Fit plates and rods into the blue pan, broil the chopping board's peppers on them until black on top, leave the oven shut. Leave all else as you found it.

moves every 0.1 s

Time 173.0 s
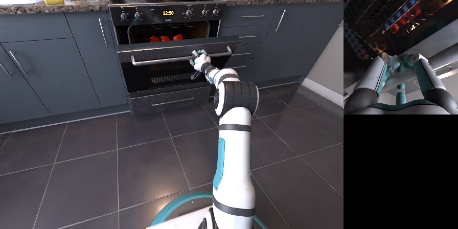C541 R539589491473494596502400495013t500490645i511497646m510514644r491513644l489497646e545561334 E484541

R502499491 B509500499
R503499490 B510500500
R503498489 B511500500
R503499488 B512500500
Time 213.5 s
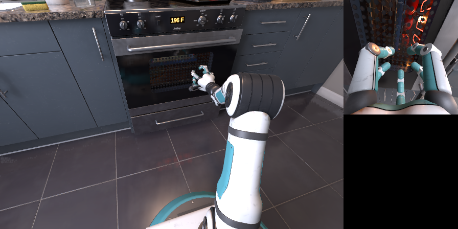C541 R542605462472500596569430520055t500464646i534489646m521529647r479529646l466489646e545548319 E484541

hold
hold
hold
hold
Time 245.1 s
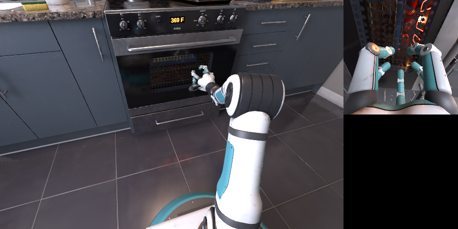C541 R542605462472500596569430520055t500464646i534489646m521529647r479529646l466489646e545548319 E484541

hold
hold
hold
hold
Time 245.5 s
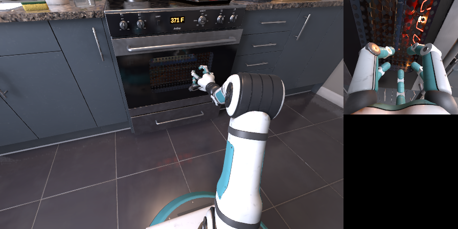C541 R542605462472500596569430520055t500464646i534489646m521529647r479529646l466489646e545548319 E484541

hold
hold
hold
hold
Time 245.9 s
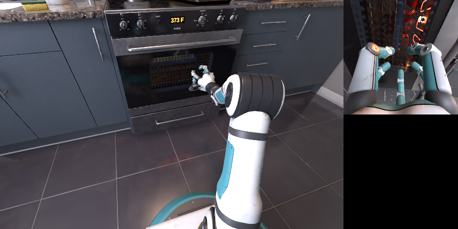C541 R542605462472500596569430520055t500464646i534489646m521529647r479529646l466489646e545548319 E484541

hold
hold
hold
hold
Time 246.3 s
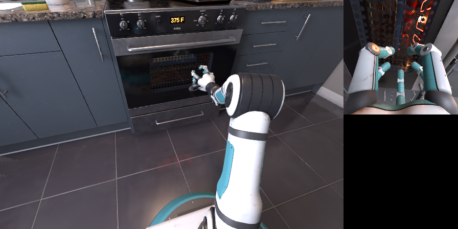C541 R542605462472500596569430520055t500464646i534489646m521529647r479529646l466489646e545548319 E484541

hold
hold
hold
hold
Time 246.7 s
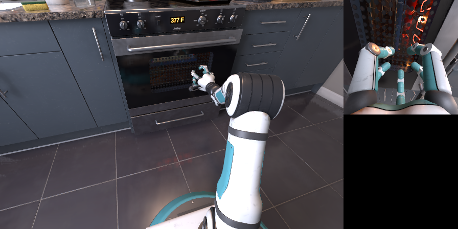C541 R542605462472500596569430520055t500464646i534489646m521529647r479529646l466489646e545548319 E484541

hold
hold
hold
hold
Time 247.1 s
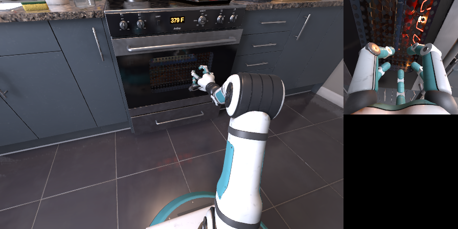C541 R542605462472500596569430520055t500464646i534489646m521529647r479529646l466489646e545548319 E484541

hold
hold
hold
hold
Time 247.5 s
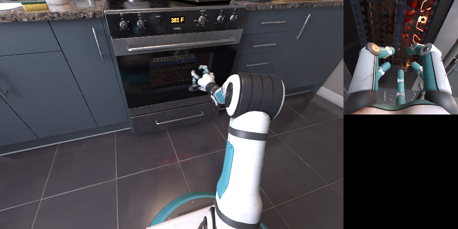C541 R542605462472500596569430520055t500464646i534489646m521529647r479529646l466489646e545548319 E484541

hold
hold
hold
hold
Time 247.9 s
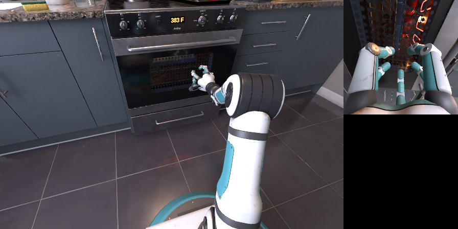C541 R542605462472500596569430520055t500464646i534489646m521529647r479529646l466489646e545548319 E484541

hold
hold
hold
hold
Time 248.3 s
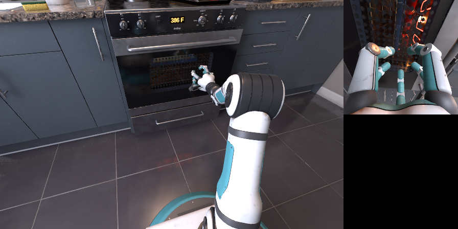C541 R542605462472500596569430520055t500464646i534489646m521529647r479529646l466489646e545548319 E484541

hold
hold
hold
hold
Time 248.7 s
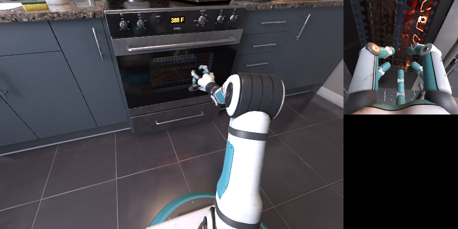C541 R542605462472500596569430520055t500464646i534489646m521529647r479529646l466489646e545548319 E484541

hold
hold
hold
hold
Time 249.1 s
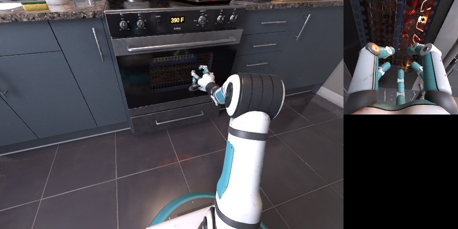C541 R542605462472500596569430520055t500464646i534489646m521529647r479529646l466489646e545548319 E484541

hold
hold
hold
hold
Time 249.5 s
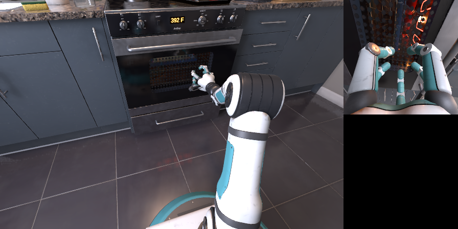C541 R542605462472500596569430520055t500464646i534489646m521529647r479529646l466489646e545548319 E484541

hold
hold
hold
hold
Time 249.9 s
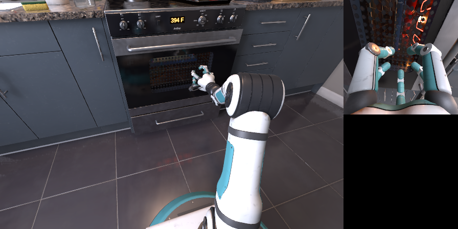C541 R542605462472500596569430520055t500464646i534489646m521529647r479529646l466489646e545548319 E484541

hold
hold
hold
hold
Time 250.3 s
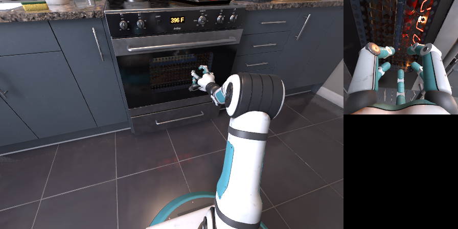C541 R542605462472500596569430520055t500464646i534489646m521529647r479529646l466489646e545548319 E484541

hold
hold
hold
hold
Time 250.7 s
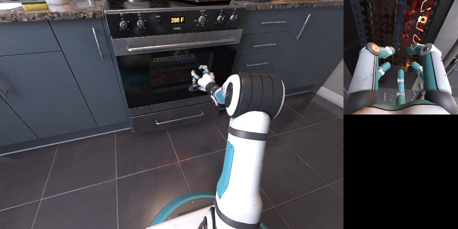C541 R542605462472500596569430520055t500464646i534489646m521529647r479529646l466489646e545548319 E484541

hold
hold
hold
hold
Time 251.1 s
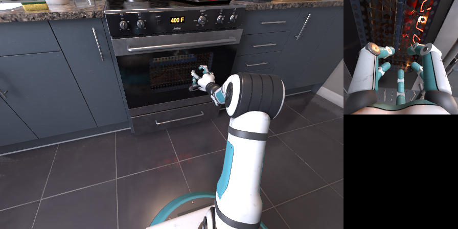C541 R542605462472500596569430520055t500464646i534489646m521529647r479529646l466489646e545548319 E484541

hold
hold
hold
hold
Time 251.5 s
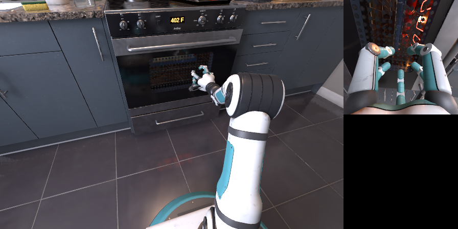C541 R542605462472500596569430520055t500464646i534489646m521529647r479529646l466489646e545548319 E484541

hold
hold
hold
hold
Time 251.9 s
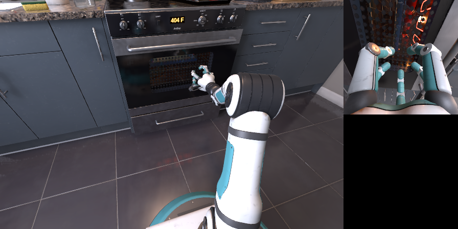C541 R542605462472500596569430520055t500464646i534489646m521529647r479529646l466489646e545548319 E484541

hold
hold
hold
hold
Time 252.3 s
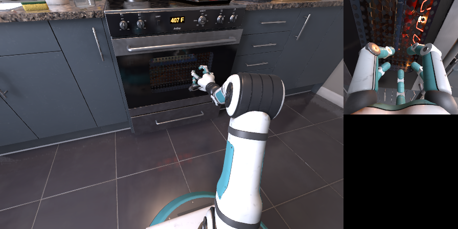C541 R542605462472500596569430520055t500464646i534489646m521529647r479529646l466489646e545548319 E484541

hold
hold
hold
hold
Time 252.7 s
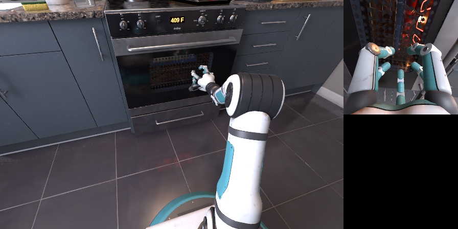C541 R542605462472500596569430520055t500464646i534489646m521529647r479529646l466489646e545548319 E484541

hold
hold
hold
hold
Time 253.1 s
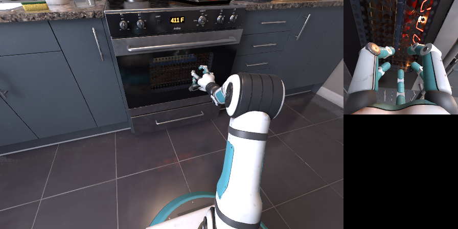C541 R542605462472500596569430520055t500464646i534489646m521529647r479529646l466489646e545548319 E484541

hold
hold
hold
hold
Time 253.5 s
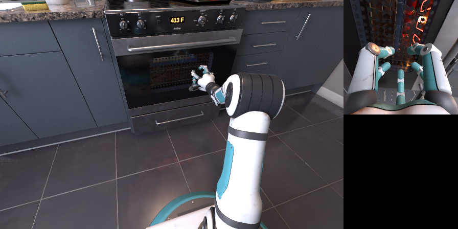C541 R542605462472500596569430520055t500464646i534489646m521529647r479529646l466489646e545548319 E484541

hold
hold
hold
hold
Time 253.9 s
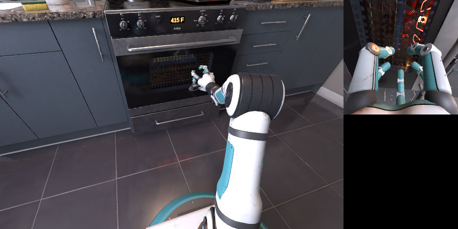C541 R542605462472500596569430520055t500464646i534489646m521529647r479529646l466489646e545548319 E484541

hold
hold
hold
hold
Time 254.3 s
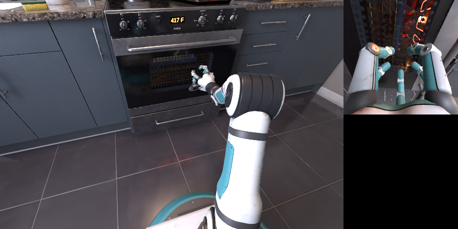C541 R542605462472500596569430520055t500464646i534489646m521529647r479529646l466489646e545548319 E484541

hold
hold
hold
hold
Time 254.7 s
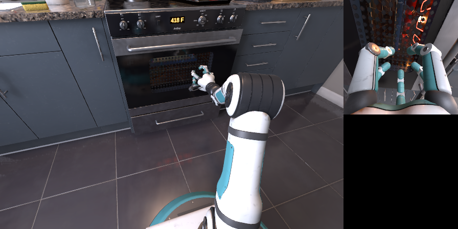C541 R542605462472500596569430520055t500464646i534489646m521529647r479529646l466489646e545548319 E484541

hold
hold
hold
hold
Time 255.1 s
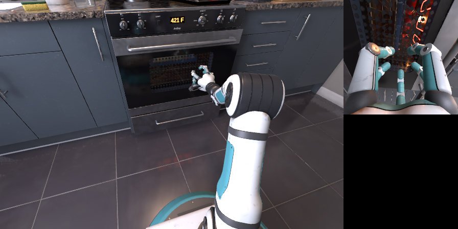C541 R542605462472500596569430520055t500464646i534489646m521529647r479529646l466489646e545548319 E484541

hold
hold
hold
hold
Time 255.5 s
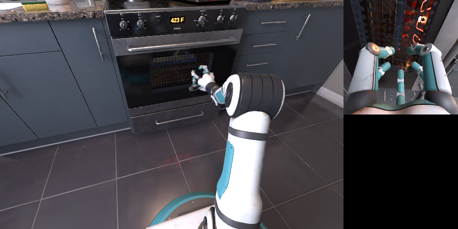C541 R542605462472500596569430520055t500464646i534489646m521529647r479529646l466489646e545548319 E484541

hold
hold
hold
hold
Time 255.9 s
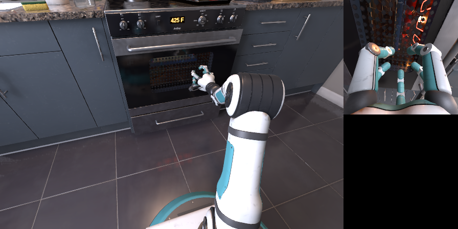C541 R542605462472500596569430520055t500464646i534489646m521529647r479529646l466489646e545548319 E484541

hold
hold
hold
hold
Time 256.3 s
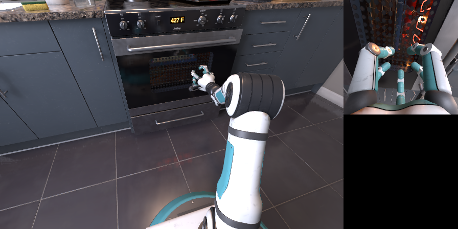C541 R542605462472500596569430520055t500464646i534489646m521529647r479529646l466489646e545548319 E484541

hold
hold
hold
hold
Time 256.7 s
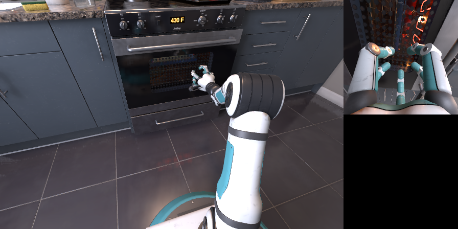C541 R542605462472500596569430520055t500464646i534489646m521529647r479529646l466489646e545548319 E484541

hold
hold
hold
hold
